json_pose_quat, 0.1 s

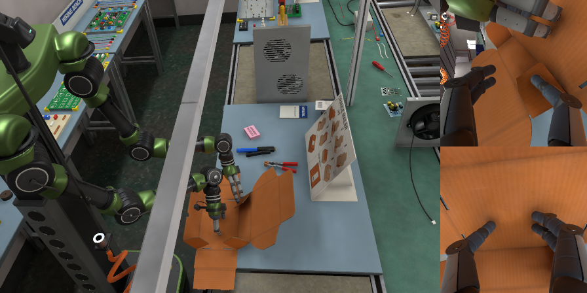R 516 30 20, 7 1 -100, -2 100 1, 60, tips 0 -40 146, 12 38 147, -12 38 147. L 591 118 86, 30 -84 -45, -16 42 -89, 59, tips 0 38 145, 12 -38 147, -12 -38 146. Base. Camera 751 -872 1342, -15 71 -69, 99 10 -11
{"right": {"position": [0.516, 0.030, 0.020], "rotation": [0.033, -0.009, 0.999, 0.006], "gripper": 0.060, "thumb": [0.000, -0.040, 0.146], "index": [0.012, 0.038, 0.147], "middle": [-0.012, 0.038, 0.147]}, "left": {"position": [0.591, 0.118, 0.086], "rotation": [0.089, -0.150, 0.839, -0.515], "gripper": 0.059, "thumb": [0.000, 0.038, 0.145], "index": [0.012, -0.038, 0.147], "middle": [-0.012, -0.038, 0.146]}, "base": [0.000, 0.000, 0.000]}

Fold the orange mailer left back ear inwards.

{"right": {"position": [0.516, 0.028, 0.009], "rotation": [0.033, -0.011, 0.999, 0.013], "gripper": 0.058, "thumb": [0.000, -0.037, 0.146], "index": [0.012, 0.040, 0.148]}, "left": {"position": [0.604, 0.099, 0.060], "rotation": [0.114, -0.190, 0.834, -0.505], "gripper": 0.060, "thumb": [0.000, 0.039, 0.145], "middle": [-0.012, -0.038, 0.147]}}
